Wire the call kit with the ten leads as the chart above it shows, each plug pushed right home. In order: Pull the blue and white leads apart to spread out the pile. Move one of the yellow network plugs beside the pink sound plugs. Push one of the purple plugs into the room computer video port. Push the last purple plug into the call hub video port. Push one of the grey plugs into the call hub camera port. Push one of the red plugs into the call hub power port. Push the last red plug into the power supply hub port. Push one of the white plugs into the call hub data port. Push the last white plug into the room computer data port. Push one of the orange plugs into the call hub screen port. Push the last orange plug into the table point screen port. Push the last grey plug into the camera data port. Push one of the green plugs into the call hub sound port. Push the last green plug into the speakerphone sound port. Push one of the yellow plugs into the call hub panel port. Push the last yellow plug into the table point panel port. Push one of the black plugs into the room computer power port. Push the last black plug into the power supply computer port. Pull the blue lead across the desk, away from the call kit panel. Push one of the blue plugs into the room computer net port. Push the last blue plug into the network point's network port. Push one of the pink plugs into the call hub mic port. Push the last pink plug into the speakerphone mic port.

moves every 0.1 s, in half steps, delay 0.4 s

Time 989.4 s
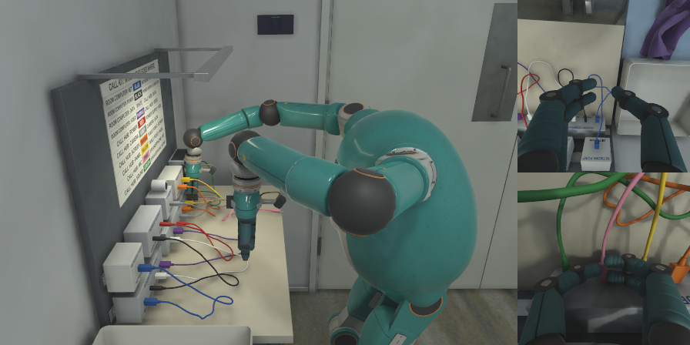C522 R435662589494600500505500400003t500489631i512508631m488510632e508585609 L490620438498600500500500400021t500520645i512482646m488482647e533561377

Rt500497498i500505499m500504498
Rt500495499i500507500m500505499
Ri500506500m500505500
Ri500503500
Rm500501500
hold
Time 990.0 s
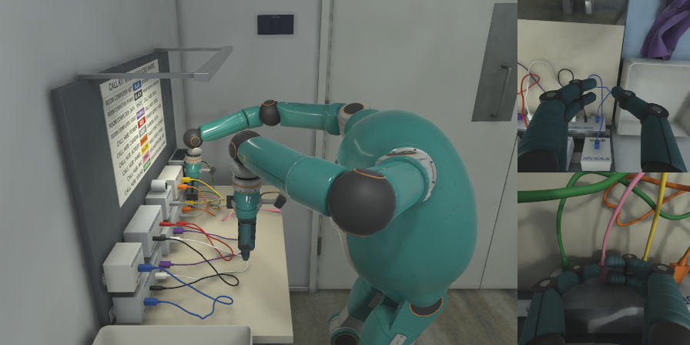C522 R435662589494600500505500400005t500488629i512510630m488511630e508585608 L490620438498600500500500400021t500520645i512482646m488482647e533561377

Rt500501500
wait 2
R500490500t500497500i500502500m500503500
R504474500m500504501
R512452506
R524436512m500501500
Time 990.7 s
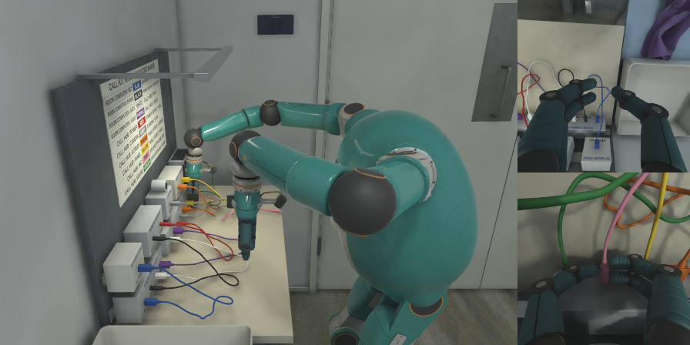C522 R435662589494600500505500400013t500484629i512515630m488514630e508585609 L490620438498600500500500400021t500520645i512482646m488482647e533561377

R542430515
R560434517
R572446511500504500500m500499500e557454553
R578460503500512500500
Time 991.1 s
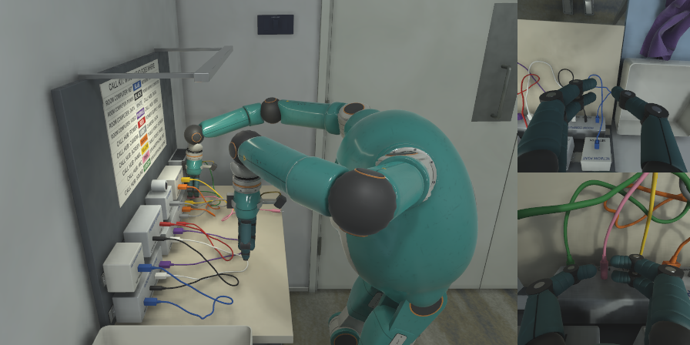C522 R436657589494600500505500400018t500482629i512516630m488518631e510582611 L490620438498600500500500400021t500520645i512482646m488482647e533561377

R568474499500534498500
R556484497500554498500
R548492493498564498500
R548494489498566498500
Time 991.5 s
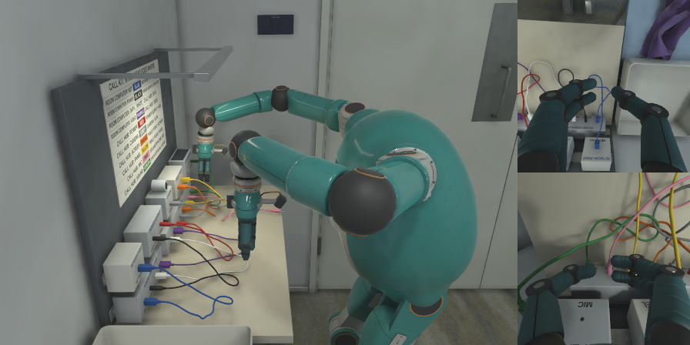C522 R448643592493600500504501400019t500481629i512517630m488517631e520573621 L490620438498600500500500400021t500520645i512482646m488482647e533561377

R548498487500566498500
R548502487500566498500e516486508
R546504487500566498500
R546504485498566498500
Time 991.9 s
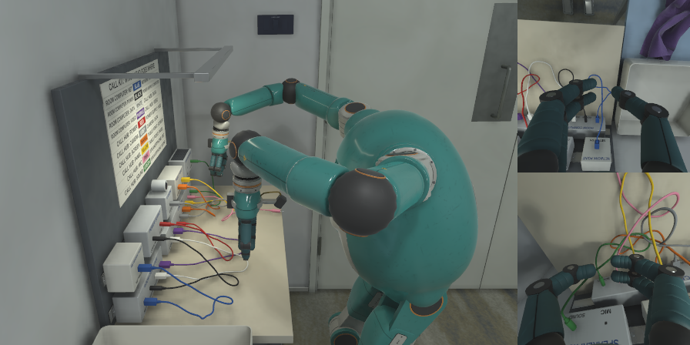C522 R461639592494600503470501405018t500481629i512517630m488517631e528569628 L490620438498600500500500400021t500520645i512482646m488482647e533562377

R548506485498566500500
R548506485500566500500
R546504485500566498500
R546504485500566498500
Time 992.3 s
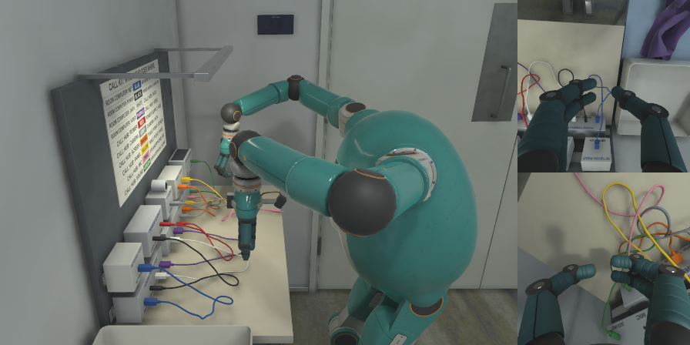C522 R472639589496600505429501430018t500481629i512517630m488517631e532566630 L490620438498600500500500400021t500520645i512482646m488482647e533562377

R548506485498566500500
R548506485498568500500
R546504485500568498500e512488504
R546504485500566498500
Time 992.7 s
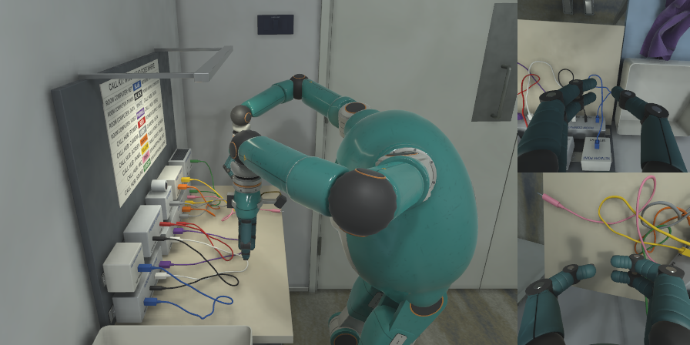C522 R482640586499600507404501471018t500481629i512517630m488517631e536566632 L490620438497600500500500400021t500520645i512482646m488482647e533562377

R546506485500566500500
R546514487500566500500
R542520487500566500500
R538526487498566500500
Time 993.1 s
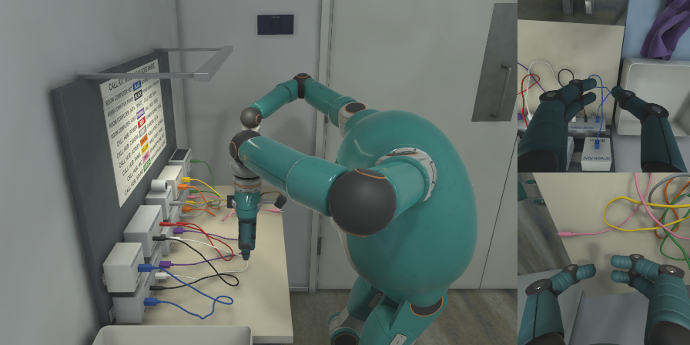C522 R492641583502600506402501521018t500481629i512517630m488517631e539565633 L490620438498600500500500400021t500520645i512482646m488482647e533561377

R532534487498566500500
R526538488500566500500
R522542488500566500500
R518544490500562500500
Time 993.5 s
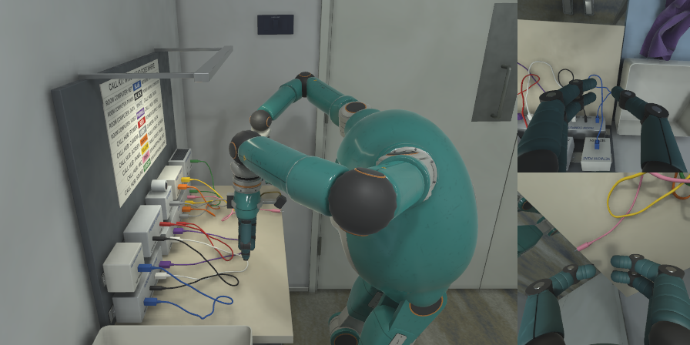C522 R502643579504600505423500564018t500481629i512517630m488517631e542564634 L490620438498600500500500400021t500520645i512482646m488482647e533561377

R520548490500544500500e490516500
R520546490500524500500e486516496
R512528492500510500500
hold
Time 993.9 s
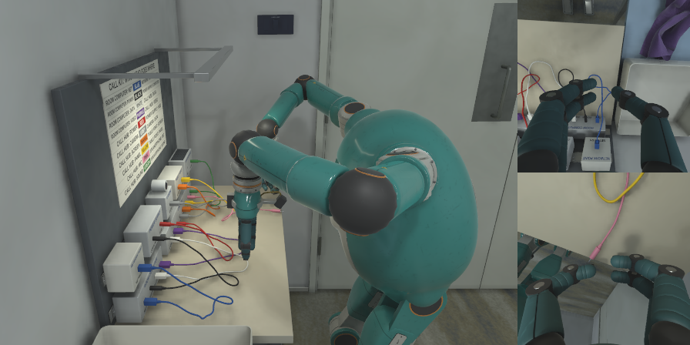C522 R508651577506600502463500593018t500481629i512517630m488517631e541568635 L490620438498600500500500400021t500520645i512482646m488482647e533561377

hold
R500500500
hold
hold
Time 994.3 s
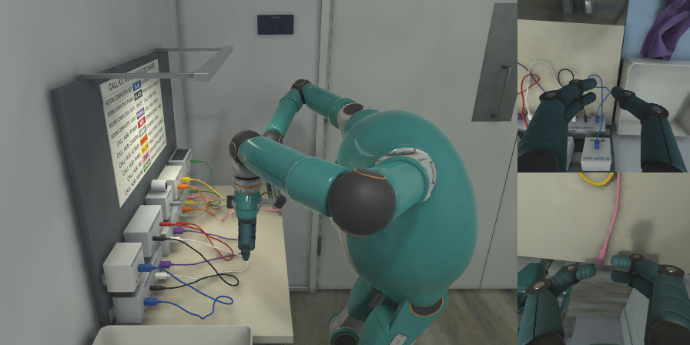C522 R511660575506600501484500599018t500481629i512517630m488517631e539571634 L490620438497600500500500400021t500520645i512482646m488482647e533562377

R498508500500514500500
R498516500500528500500
R498520500500532500500
R498518500500532500500
R498518498500532500500
R500520498500532500500
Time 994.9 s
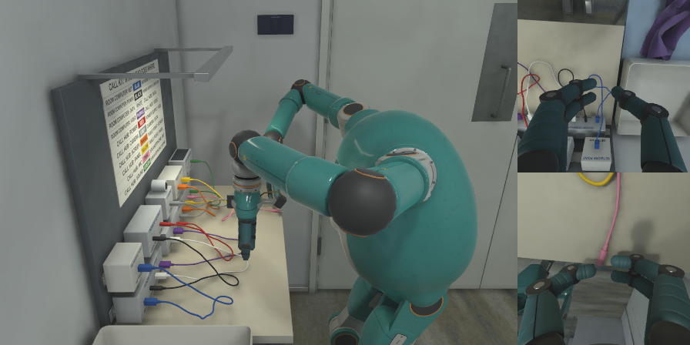C522 R511661575506600501488500599018t500481629i512517630m488517631e539571634 L490620438497600500500500400021t500520645i512482646m488482647e533562377

R500526500500520500500
R500532500500508500500
R500522500
R500508500
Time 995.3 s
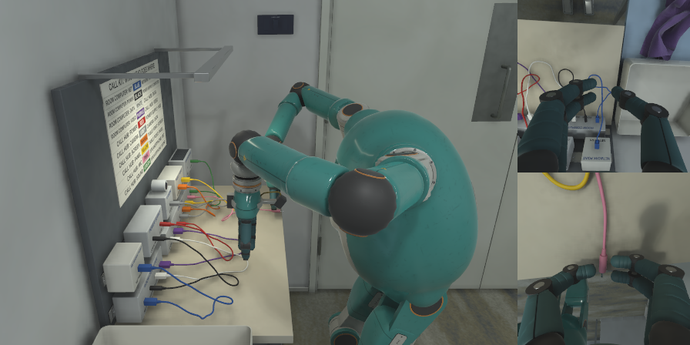C522 R511665574506600500512500599018t500481629i512517630m488517631e538574634 L490620438498600500500500400021t500520645i512482646m488482647e533562377

Ri500501501
Rt500501501
Ri500501502
hold
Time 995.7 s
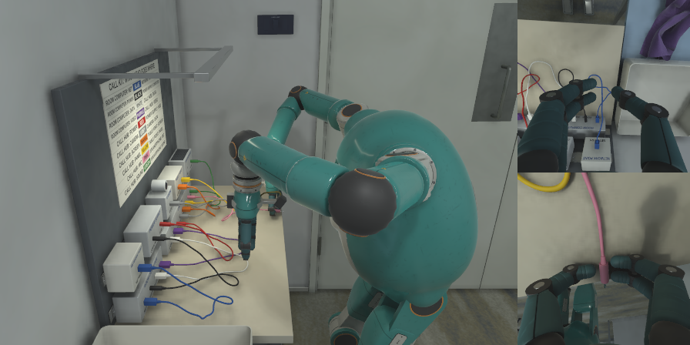C522 R511670574506600499522499598018t500481629i512516630m488517631e537577634 L490620438498600500500500400021t500520645i512482646m488482647e533562377

Ri500501502
hold
Rt500504500i500497501m500496500
Rt500505500i500496501m500495500
Ri500496501m500495500
Rt500503500i500496501m500495500
Rt500498500i500496501m500500499
Rt500499500i500500501m500499500
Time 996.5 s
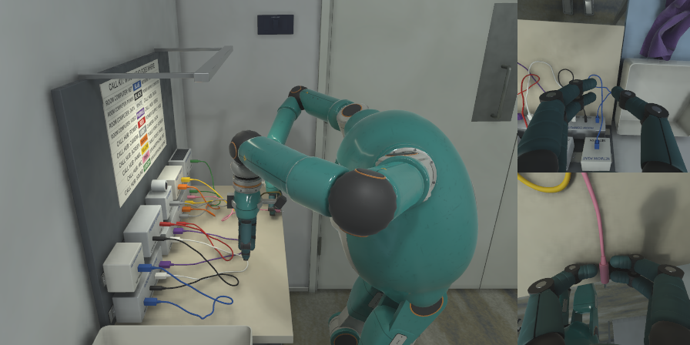C522 R511670574506600499522499598014t500485629i512515630m488515631e537577634 L490620438498600500500500400021t500520645i512482646m488482647e533562377

Rt500507495i500495497m500493496
Rt500515490i500490494m500487493
Rt500519486i500486491m500484490
Rt500517488
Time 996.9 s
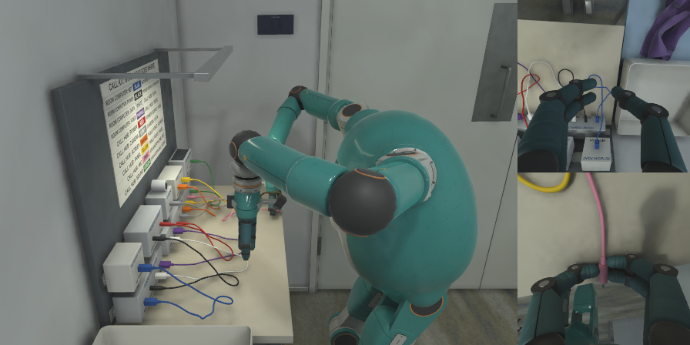C522 R511670574506600499522499598009t500486629i512511630m488512631e537577634 L490620438498600500500500400021t500520645i512482646m488482647e533562377

Rt500518488i500485492m500483490
hold
Ri500484491
R500498498500498500500t500518487
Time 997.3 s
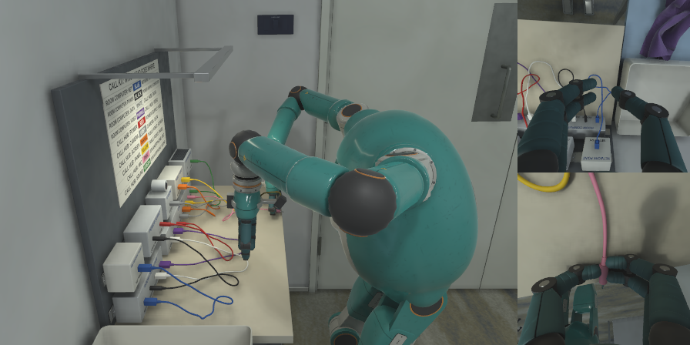C522 R511670574506600499521499598004t500489627i512510629m488510629e537577634 L490620438498600500500500400021t500520645i512482646m488482647e533562377

R500480486500482500500
R498460470500464500500
R495460452500450500500e464488479
R497472440500442500500e447496465
R497482432500438500500e437504457
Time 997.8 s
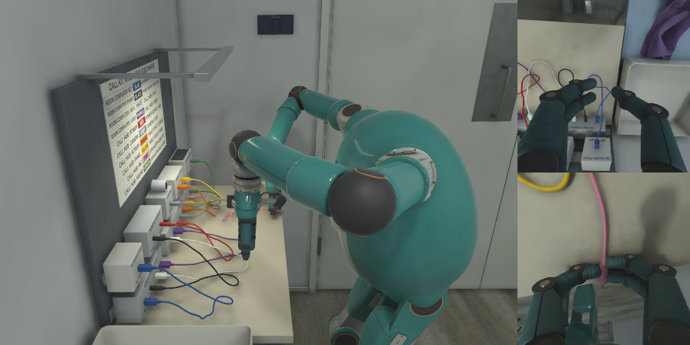C522 R511670574506600499521499598004t500489628i512510629m488510630e537577634 L490620438497600500500500400021t500520645i512482646m488482647e533562377

R495488430500438500500e435508451
R495490430500438500500
R493484432498440500500
R493476436498440500500
